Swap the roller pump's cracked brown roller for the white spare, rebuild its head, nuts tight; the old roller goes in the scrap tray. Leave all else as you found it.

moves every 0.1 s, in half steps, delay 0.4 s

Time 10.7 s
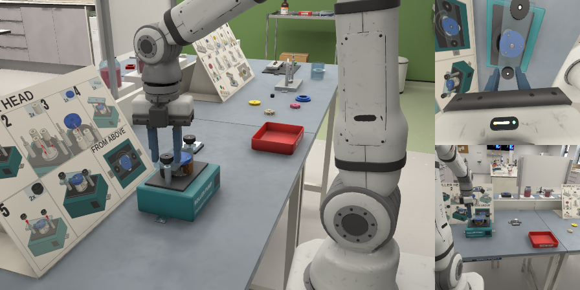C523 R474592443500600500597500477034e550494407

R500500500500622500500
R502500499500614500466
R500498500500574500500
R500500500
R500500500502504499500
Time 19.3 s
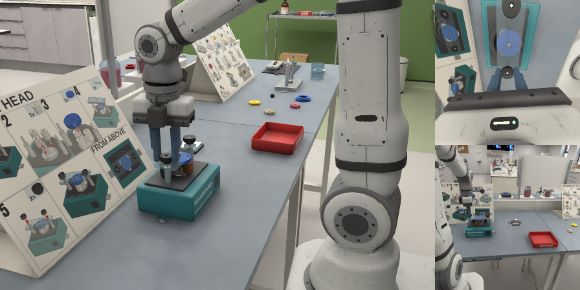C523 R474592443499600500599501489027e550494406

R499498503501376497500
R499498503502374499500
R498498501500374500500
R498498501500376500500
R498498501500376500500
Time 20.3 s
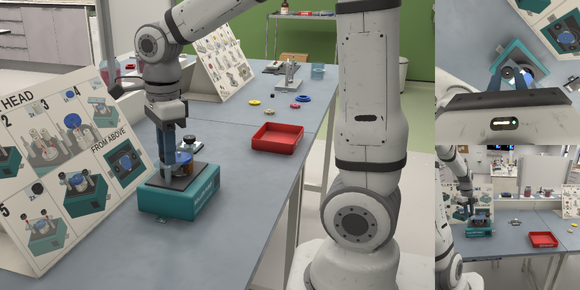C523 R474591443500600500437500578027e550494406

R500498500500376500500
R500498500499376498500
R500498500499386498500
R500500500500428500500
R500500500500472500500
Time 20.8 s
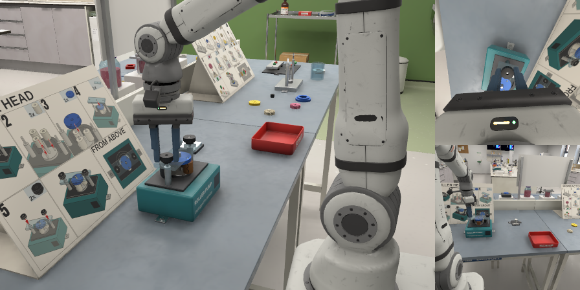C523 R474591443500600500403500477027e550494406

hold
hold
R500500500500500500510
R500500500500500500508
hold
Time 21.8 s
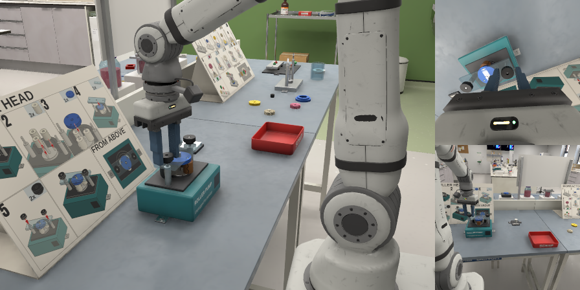C523 R474591443500600500438500422035e550494406

R500500500500622500500
R500500500502624499500
R500500500502624499500
R500500500500622500500
R501498502501622502500
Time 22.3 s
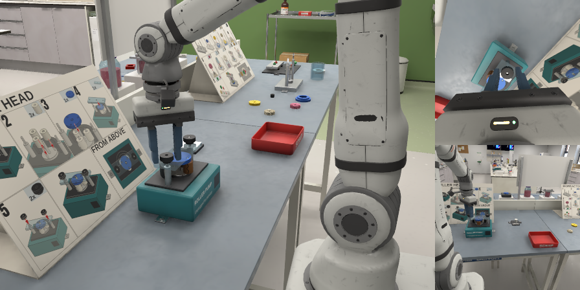C523 R474591443500600500401500489035e550494406

R501500502500624500500
R500500500500624500500
R500500500500622500500
R499498498501622502500
R500500500501622502500
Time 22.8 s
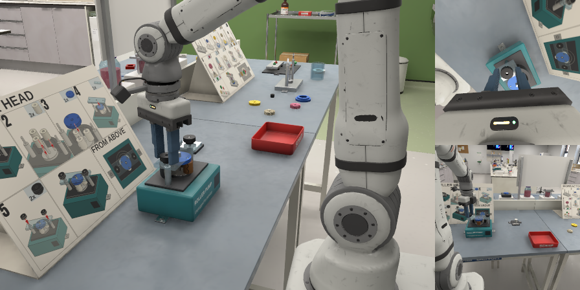C523 R474591443500600500448500585035e550494406

R500500500500622500500
R500500500500624500500
R500500500500624500500
R502500499500622500500
R500500500500622500500
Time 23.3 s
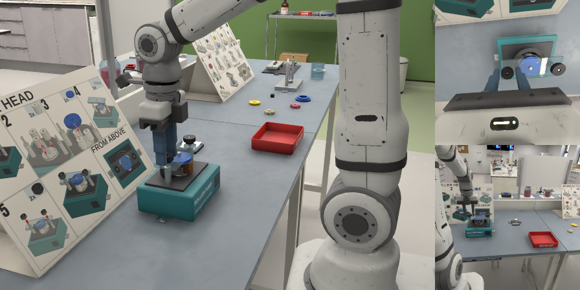C523 R474591443500600500554500584035e550494406

R500498500501624502500
R500498500501624502500
R500500500501622502500
R500500500500622500500
R500500500500622500500
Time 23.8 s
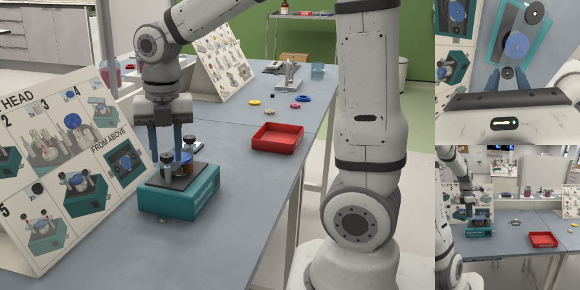C523 R474591443500600500600500499035e550494406

R500500500500622500500
R500500500500622500500
R500500500501616502465
R500500500503574501500
R500500500500528500500
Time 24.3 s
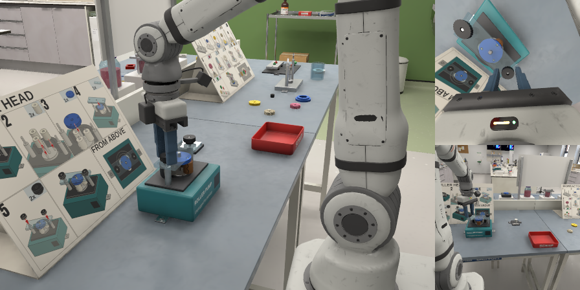C523 R474591443500600500533500406035e550494406

hold
R500500500500492500500
R500498500500450500500
R500498500500404500500
R500498500500382500500
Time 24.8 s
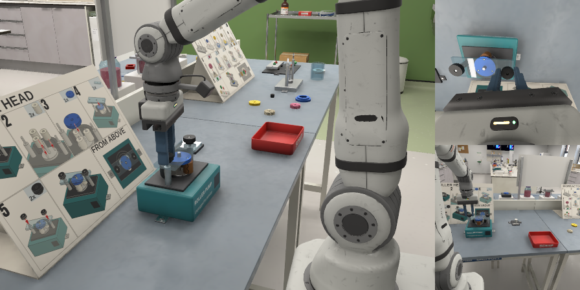C523 R474591443500600500478500402027e550494406

R501498502499378498500
R501498502499376498500
R501498502500376500500
R501498502499378498500
R501498502499378498500
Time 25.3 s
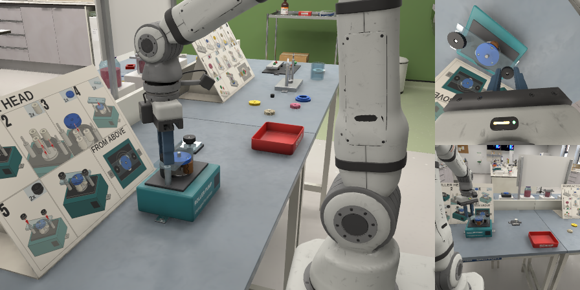C523 R474591443500600500554500416027e550494406

R501498502499376498500
R501498502499376498500
R501498502499376498500
R501498502501378497500
R501498502502378499500
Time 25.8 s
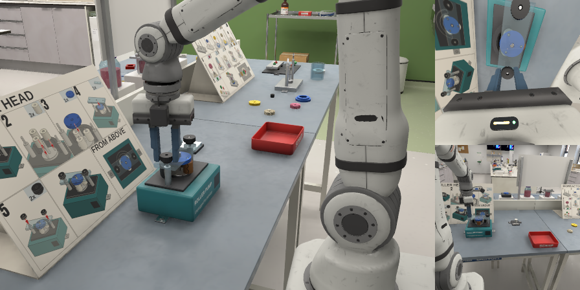C523 R474591443500600500599500512027e550494406

R501498502500376500500
R501498502501376497500
R500498500502378499500
R500498500500378500500
R500498500500376500500
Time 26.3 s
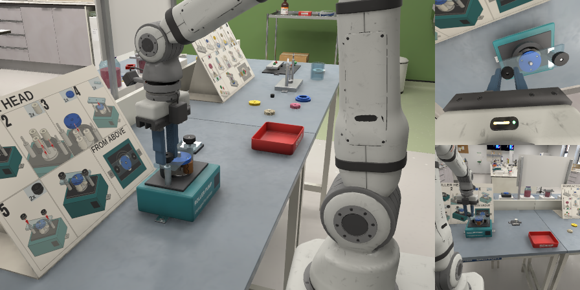C523 R474591443499600500543501591027e550494406

R500498500500376500500
R500498500500376500500
R500498500500378500500
R500498500500378500500
R500498500500376500500
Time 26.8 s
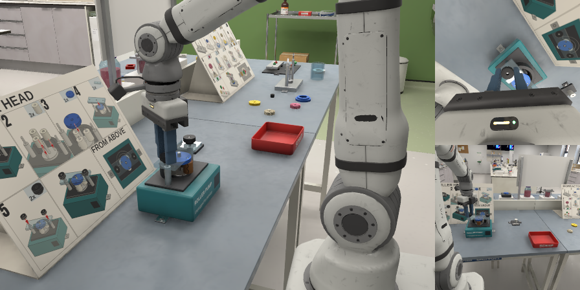C523 R474591443500600500437500577027e550494406

R500498500500376500500
R500498500500378500500
R500498500500386500500
R500498500500426500500
hold
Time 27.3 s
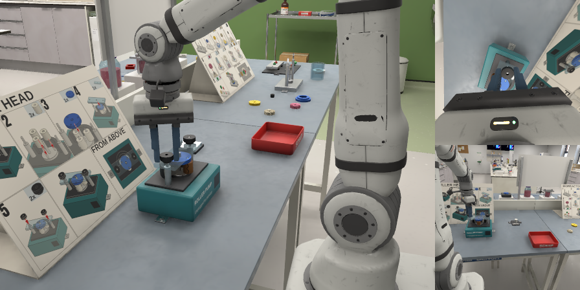C523 R474591443500600500406500466027e550494406

hold
R500498500502500499500
hold
hold
hold
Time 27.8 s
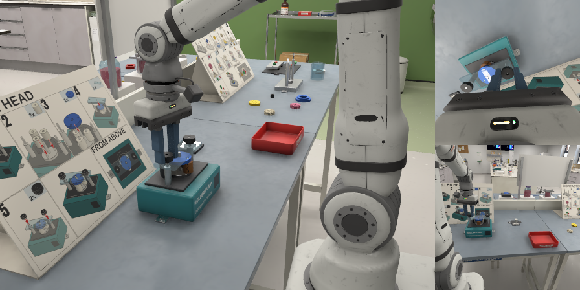C523 R474591443500600500437500422027e550494406

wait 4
R500496500500500500510
R500496500500500500508
hold
R500500500
R500502500500526500500
R500500500500574500500
R501500502500610500500
R500500500500622500500
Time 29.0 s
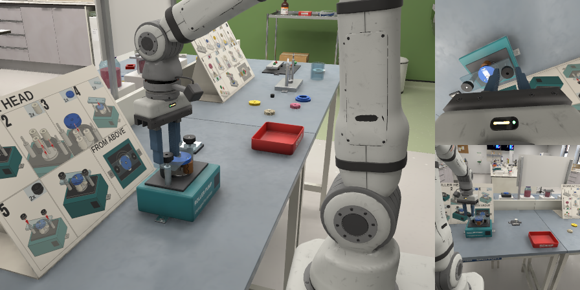C523 R474591443499600500437500422035e550494406

R500500500500622500500
R500500500500622500500
R500500500500622500500
R500500500500624500500
R500498500500624500500
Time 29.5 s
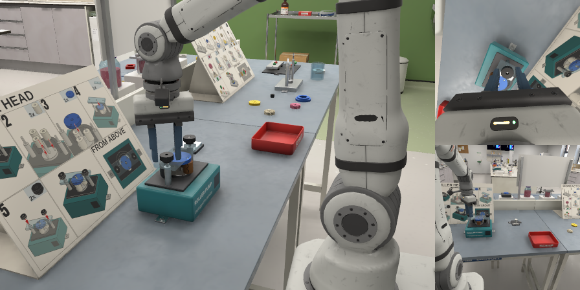C523 R474591443500600500400500501035e550494406

R500498500500622500500
R500500500500622500500
R500500500500622500500
R500500500500624500500
R500500500500624500500
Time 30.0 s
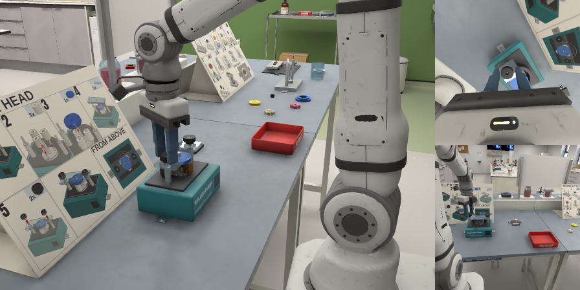C523 R474591443500600500457500590035e550494406

R500500500500622500500
R500500500500622500500
R500500500500624500500
R500500500500624500500
R500500500500622500500
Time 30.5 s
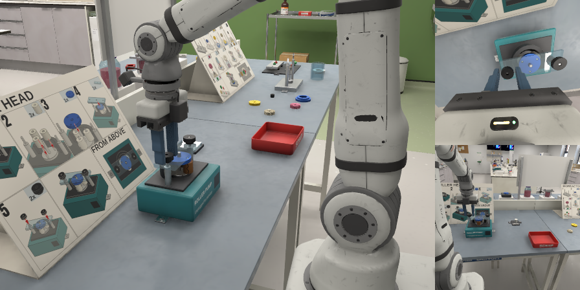C523 R474591443500600500554500584035e550494406

R500500500503622501500
R500498500503622501500
R500498500500622500500
R500500500500624500500
R500500500501624502500
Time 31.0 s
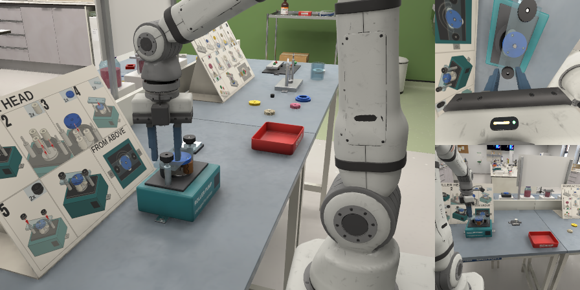C523 R474591443500600500599500488035e550494406

R502500499501622502500
R502500499501622502500
R500500500500596500465
R500498500500548500500
R500498500500514500500
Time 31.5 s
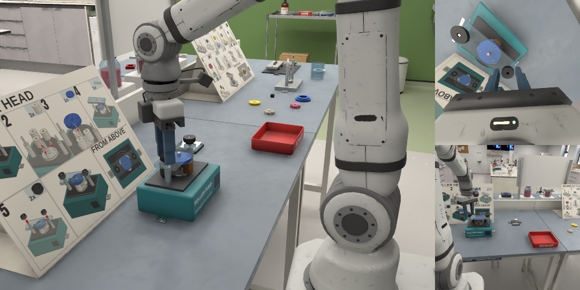C523 R474591443500600500522500402035e550494406

R500500500
hold
hold
R500500500500476500500
R500500500500434500500
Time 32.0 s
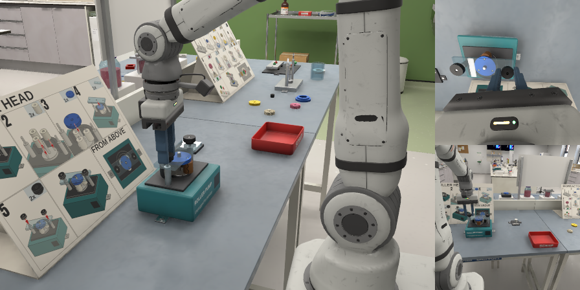C523 R474591443500600500478500402027e550494406

R500498500500402500500
R500498500500392500500
R500498500500392500500
R500498500499392498500
R500496500499392498500
R500496500500392500500
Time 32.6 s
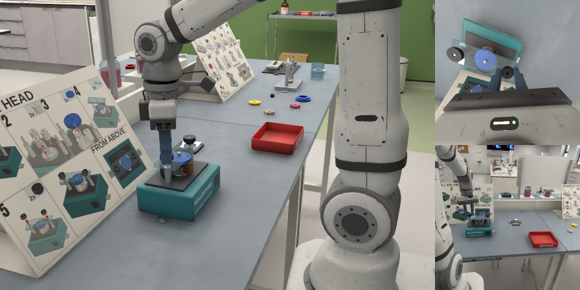C523 R474591443500600500519500402027e550494406

R500496500499392498500
R500496500499392498500
R500494500499392498500
R500494500499392498500
R500496500499414498500
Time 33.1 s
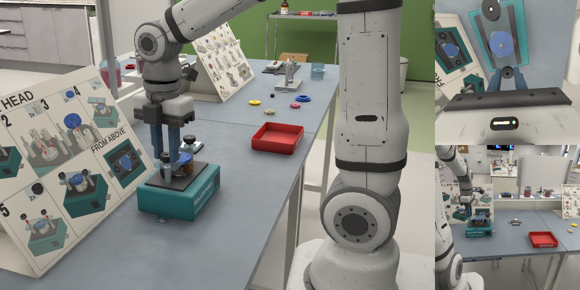C523 R474591443499600500592501461027e551494406

R500500500500456500500
hold
hold
hold
hold
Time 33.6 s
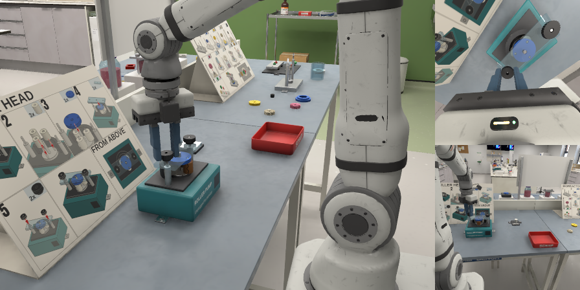C523 R474590443500600500586500551027e550494406

R501502502
hold
hold
R500500500
hold
hold
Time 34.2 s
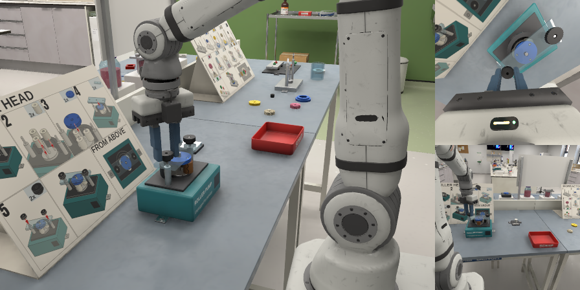C523 R474590443500600500583500555027e550494406

R500488500
R500476500
R497468492500506500500
R491468482500516500500
R481486458500532500500
R472512436500548500500
R465540421500566500500
R461558416498580501500
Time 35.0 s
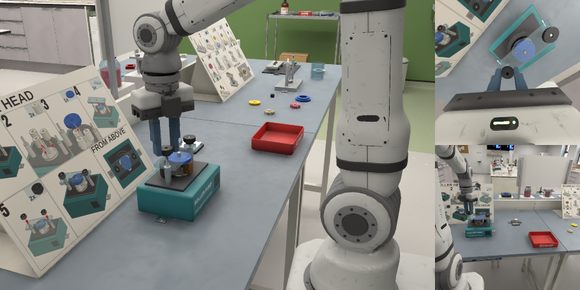C523 R473585442500600500585500552027e552494405

R464572419499588503500
R470584428499588503500
R474592441499582503500
R480596456498574501500
R489584474500554500500
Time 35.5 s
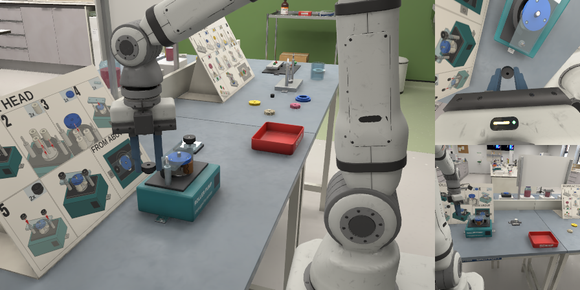C523 R465593424501600500600499500027e545495405

R496566489501532502500
R501542496501516502500
R502524499
hold
R500502500
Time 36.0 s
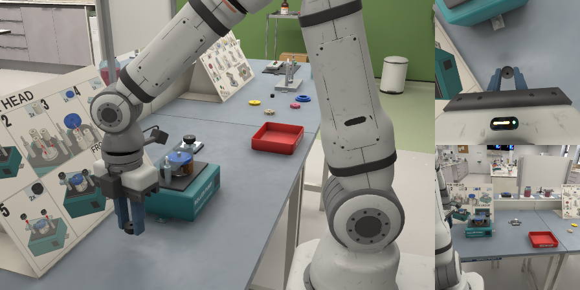C523 R460614412501600500582499443027e532497405

hold
R500500500
R500500500500500500516
hold
hold
hold
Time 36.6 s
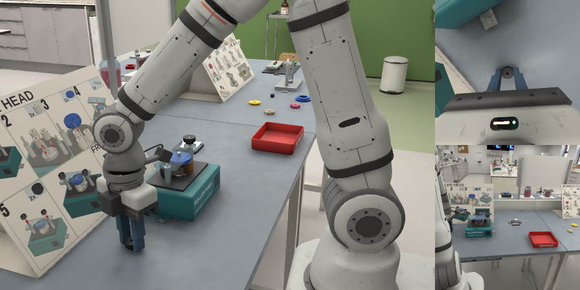C523 R460620412500600500578500437027e528499405

hold
hold
R500490500
R501476502
R501454504500508500500
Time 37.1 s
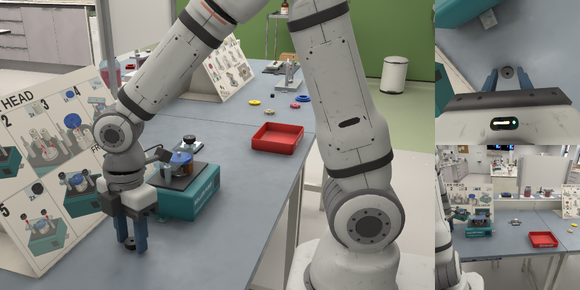C523 R460620412500600500578500437043e528499405

R503434508500518500500
R507416519500530500500
R514406533500542500500
R520408548500550500500
R524416561500554500500
R530428572500558500500
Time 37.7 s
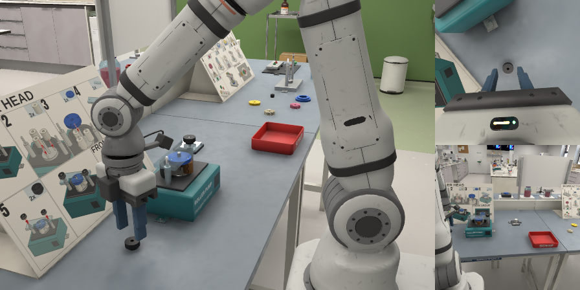C523 R460611412500600500574500433043e534497405

R533438579500562500500
R535448585500562500500
R537458591501562497500
R539468596501560497500
R540480598502558499500
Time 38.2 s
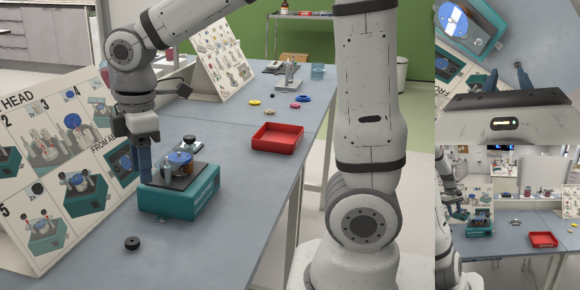C523 R466589426499600500537500407043e549494405

R540494598502552499500
R540508592502546499500
R531522578502536499500
R523528558502526499500
R513526536500516500500
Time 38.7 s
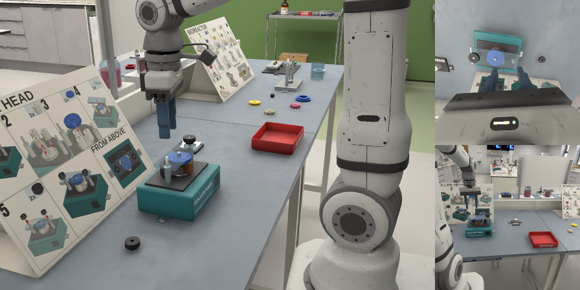C523 R476578450499600500482500402043e553494405

R509518518500508500500
R503508508
hold
hold
R500510500
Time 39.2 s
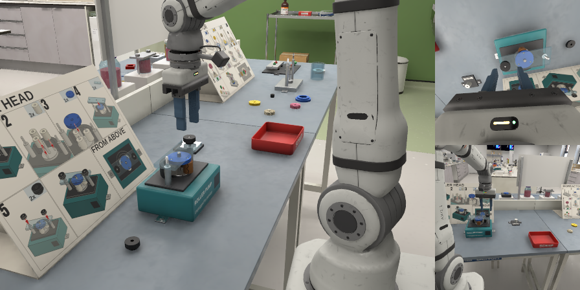C523 R483583468500600500454499411043e550494410

R500522500
R498534501
R498538501
R500530500
R500516500
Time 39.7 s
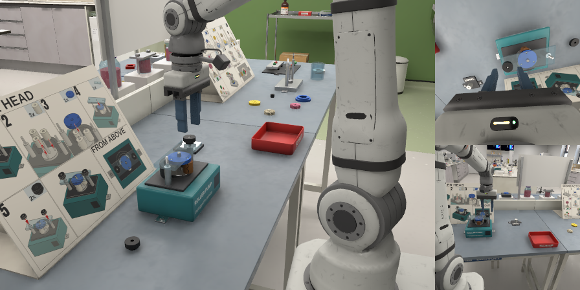C523 R484584468499600500453500412043e549494411

hold
hold
R500500500500500500460
R500500500500500500460
R501500502500500500460
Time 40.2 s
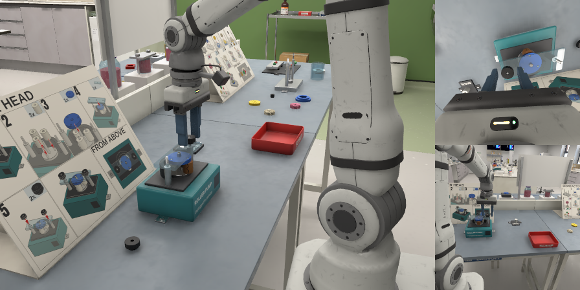C523 R483592469500600500453500412043e547495413

R500500500500500500460
hold
hold
hold
hold
R501500502500452500500
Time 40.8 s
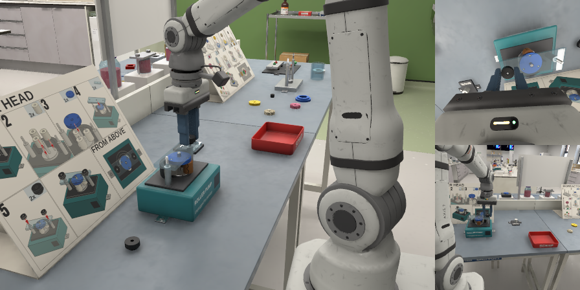C523 R483592469500600500453500412027e547495413

R501500502500402500500
R501500502500378500500
R501500502499376498500
R501500502499376498500
R501500502500376500500
R501500502500376500500
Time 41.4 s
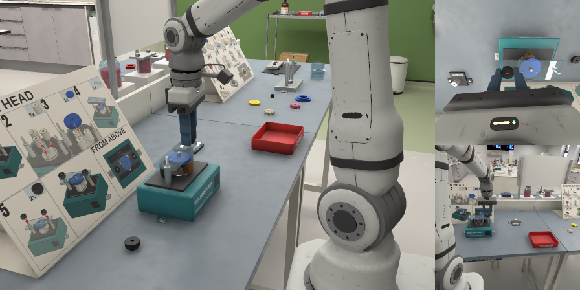C523 R483592469500600500484500401027e547495413

R501500502499376498500
R501500502499376498500
R501500504499376498500
R501498504499376498500
R499498503499376498500
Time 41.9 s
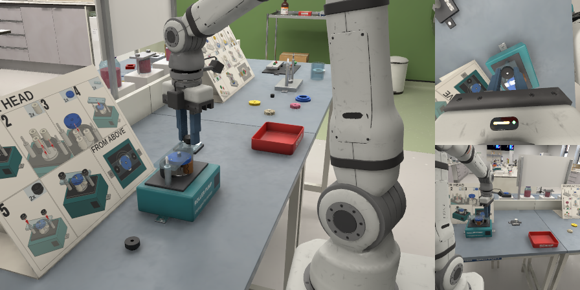C523 R483592468500600500588500452026e547495413

R499500503500376500500
R499500503500376500500
R499500503500376500500
R499500503500376500500
R499500503500376500500
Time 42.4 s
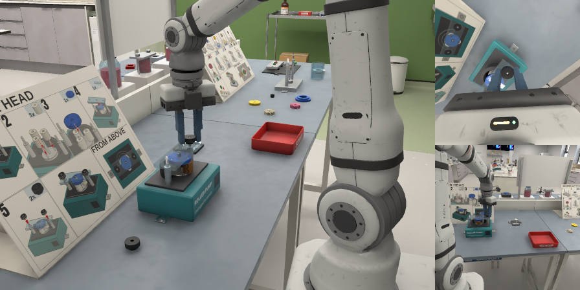C523 R484592468500600500581500559026e547495413

R499500503500376500500
R498500501500376500500
R498500501500376500500
R498500501500376500500
R498500501499376498500
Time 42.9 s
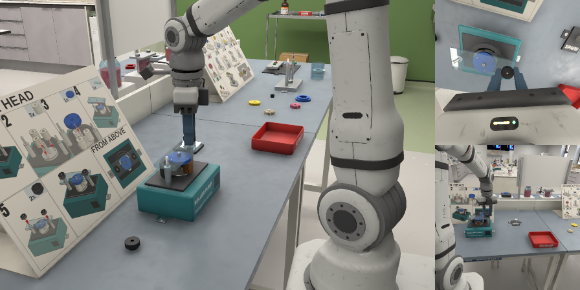C523 R484592469500600500482500598026e547495413

R498500501499376498500
R500500500499378498500
R500498500499378498500
R500498500499386498500
R500500500499426498500
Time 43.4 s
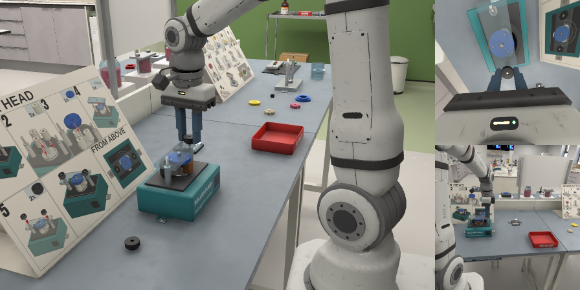C523 R484592469500600500407500537026e547495413

hold
R500500500500496500500
hold
hold
R500500500500500500510
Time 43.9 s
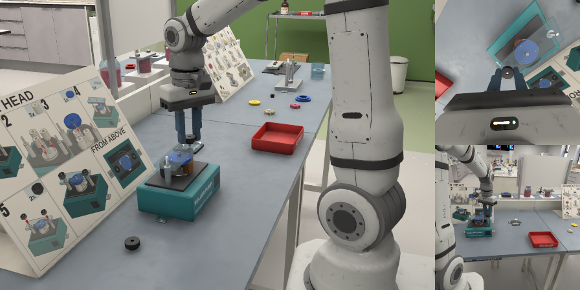C523 R483592469500600500417500444026e547495413

R500500500500500500508
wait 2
R500498500500508500500
R500498500500550500500
R500500500500594500500
R502500499500618500500
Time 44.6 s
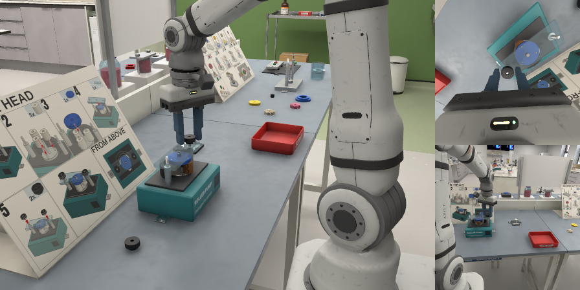C523 R483592469500600500419500442034e547495413

R500500500500622500500
R500500500502622499500
R500500500502622499500
R500500500500624500500
R500498500500624500500
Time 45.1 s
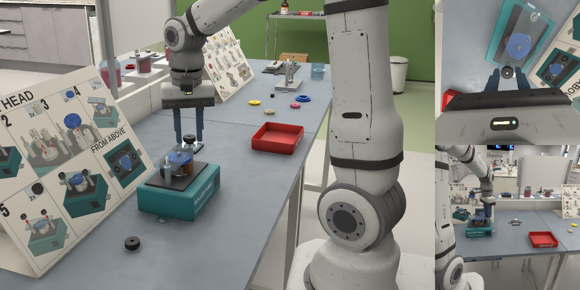C523 R483592469500600500400500506034e547495413

R500500500500622500500
R500500500500622500500
R500500500500624500500
R500500500500624500500
R500500500500622500500
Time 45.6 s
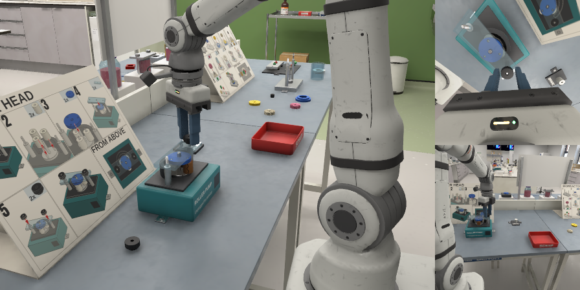C523 R483592469500600500462500593034e547495413

R500500500500622500500
R500500500500622500500
R500500500502622499500
R500498500502624499500
R500498500501624502500
